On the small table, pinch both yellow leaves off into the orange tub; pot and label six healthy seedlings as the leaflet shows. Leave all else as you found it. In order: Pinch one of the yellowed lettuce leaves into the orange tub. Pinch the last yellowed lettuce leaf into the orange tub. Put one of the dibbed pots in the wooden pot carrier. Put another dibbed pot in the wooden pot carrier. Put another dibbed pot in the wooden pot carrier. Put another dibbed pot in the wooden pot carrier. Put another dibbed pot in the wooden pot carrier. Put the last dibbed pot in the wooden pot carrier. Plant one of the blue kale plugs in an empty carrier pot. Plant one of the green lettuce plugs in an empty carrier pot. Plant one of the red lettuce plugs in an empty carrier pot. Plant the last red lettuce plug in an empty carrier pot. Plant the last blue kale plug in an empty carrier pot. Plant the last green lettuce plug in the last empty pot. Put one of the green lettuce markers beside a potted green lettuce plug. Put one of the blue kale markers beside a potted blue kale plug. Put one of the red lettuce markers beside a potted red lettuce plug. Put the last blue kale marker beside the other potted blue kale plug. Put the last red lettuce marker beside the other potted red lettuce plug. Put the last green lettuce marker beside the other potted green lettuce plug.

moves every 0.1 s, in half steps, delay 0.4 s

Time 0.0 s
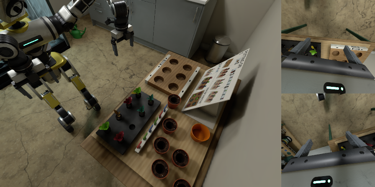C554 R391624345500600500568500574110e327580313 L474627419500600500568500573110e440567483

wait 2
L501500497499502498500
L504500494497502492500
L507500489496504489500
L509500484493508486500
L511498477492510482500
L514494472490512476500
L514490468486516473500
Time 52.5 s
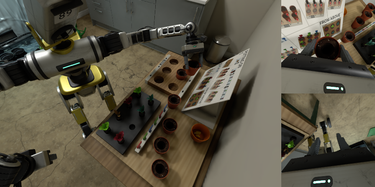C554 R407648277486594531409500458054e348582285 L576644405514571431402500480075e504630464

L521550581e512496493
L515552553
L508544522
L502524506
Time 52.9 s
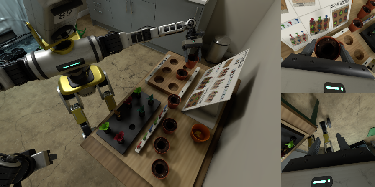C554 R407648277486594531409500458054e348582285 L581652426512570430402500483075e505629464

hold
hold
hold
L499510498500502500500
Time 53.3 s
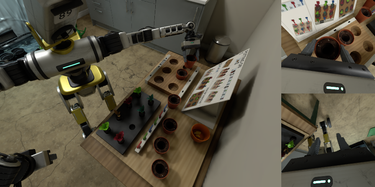C554 R407648277486594531409500458054e348582285 L583661434512571430401500483075e506630463

L499524498
L500534500
L498538501
L498534501
L500528500
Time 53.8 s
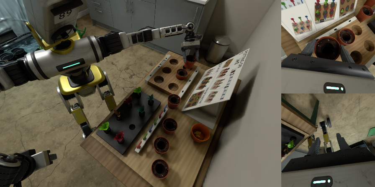C554 R407648277486594531409500458054e348582285 L583662434511571430401500484075e506631462

L500516500
L500506500500500500515
hold
hold
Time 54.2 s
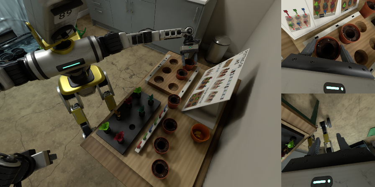C554 R407648277486594531409500458054e349582285 L583670434511571430401500484075e505633462

hold
hold
hold
L499490506
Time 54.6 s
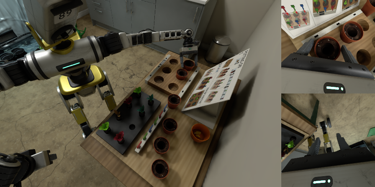C554 R407648277486594531409500458054e349582285 L583672434511571430401500484090e505633462

L499480514
L496468524
L493458526
L485452504502500499500e487496513
L477452472504500499500
L469456440507500502500
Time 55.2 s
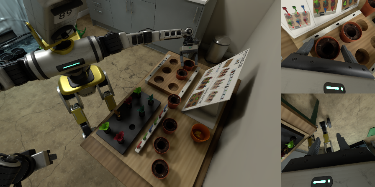C554 R407648277486594531409500458054e349582285 L583669436511571430401500484090e505631463

L461460415507500502500
L458464405507500502500e482504510
L457468404507500502500e493502504
L457472404508500501500e502500499
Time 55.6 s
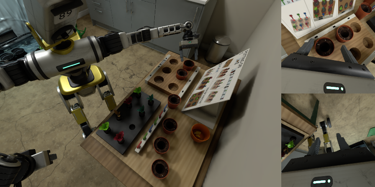C554 R407648277486594531409500458054e349582285 L579658434512573432401501483090e501631466

L455476402508500501500e510492497
L457478401507500502500e518486493
L457484401507500502500e527482488
L456488399507500502500e534480482
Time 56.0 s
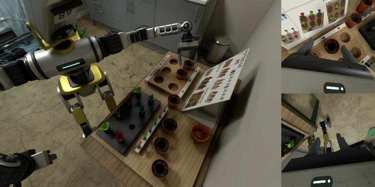C554 R407648277486594531409500458054e349582285 L570651413511577437401500483090e499631467

L456490399507500502500e542474476
L456494399508500501500e547468472
L456498399508500501500e553464461
L456502399507500502500e555462454
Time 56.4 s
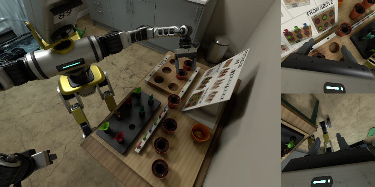C554 R407648277486594531409500458054e349582285 L561647391510581442401500483090e504627465

L455506402507500502500
L455512402510500502500
L457516401510500502500
L458524402508500501500
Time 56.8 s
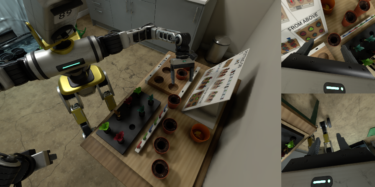C554 R407648277486594531409500458054e349582285 L552646369510585448401501483090e516619457

L458530405506500501500
L463542408506500501500
L471554418506500501500
L486552442
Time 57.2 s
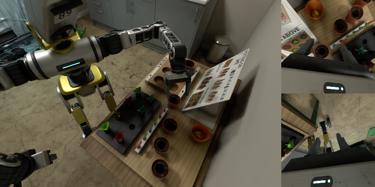C554 R407648277486594531409500458054e349582285 L542649347508588454401500483090e529608440

L498542466501500502500e507490458
L504522486
L502506496
hold
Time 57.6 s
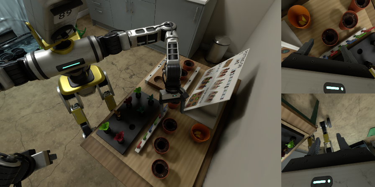C554 R407648277486594531409500458054e349582285 L535659328508591459401501483090e535602421

hold
hold
L502512496
L504524492499500498500
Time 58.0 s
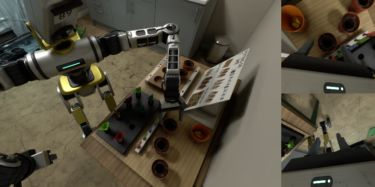C554 R407648277486594531409500458054e349582285 L535663325507591459401500483090e535601418

L504536489
L503542487
L501538489
L501530492
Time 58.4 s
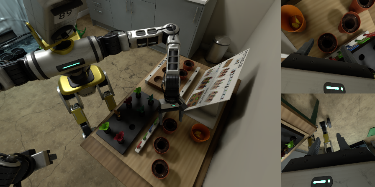C554 R407648277486594531409500458054e348582285 L535666324508591459401500483090e535602417

L502516496
hold
hold
L499498498498500501482
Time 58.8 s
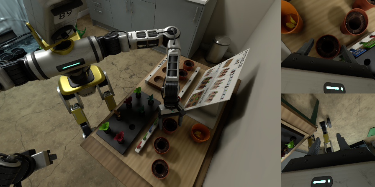C554 R407648277486594531409500458054e348582285 L536674321508591458401501483090e536603413

hold
hold
hold
hold
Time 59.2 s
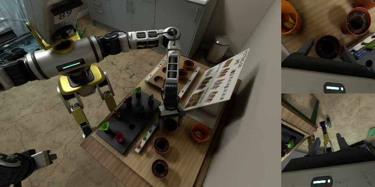C554 R407648277486594531409500458054e348582285 L536674321507590458401500483075e536603413

hold
L500478500
L503454503
L516434516500506500500
L531426529502510499500
L543428545502514499500
L547432557500516500500
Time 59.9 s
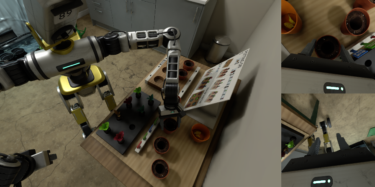C554 R407648277486594531409500458054e349582285 L536671321507590458401500483075e536602415

L546438568500518500500
L543444576501520502500
L537452586501522502500
L531462594500522500500
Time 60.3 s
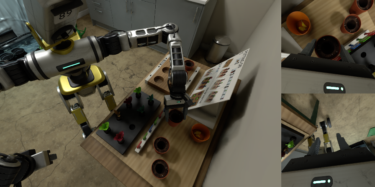C554 R407648277486594531409500458054e348582285 L543656329504591458400501491075e534603426

L522474599502522499500
L515484602502520499500
L509494605500520500500e463542556
L503500607501522502500e464546548
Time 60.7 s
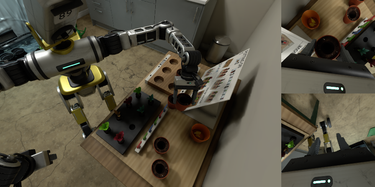C554 R407648277486594531409500458054e348582285 L551644347497590458400500507075e529607439

L498506608503522500500
L496510608503520500500
L493514607503520500500
L490518607503520500500e452516545
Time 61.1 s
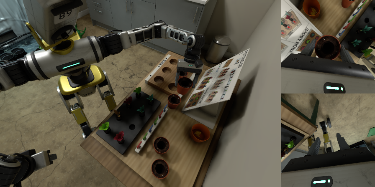C554 R407648277486594531409500458054e348582285 L554641369491590458403500523075e521616451

L486522605500518500500e446498550
L482526603500518500500e442476553
L478528602503518500500e438468551
L477532597503518500500e439460545
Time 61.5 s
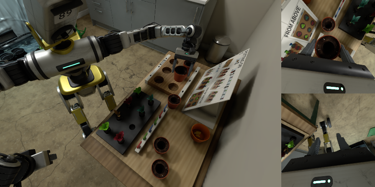C554 R407648277486594531409500458054e348582285 L552643393484591461407500538075e511622461

L476544590500518500500e441458538
L477552579500514500500e452476527
L484550550502508499500
L494542521502504499500
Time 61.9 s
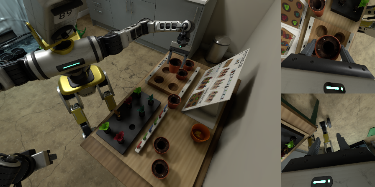C554 R407648277486594531409500458054e348582285 L547649415479591463413500550075e497616472

L498524504
L500508500
hold
hold
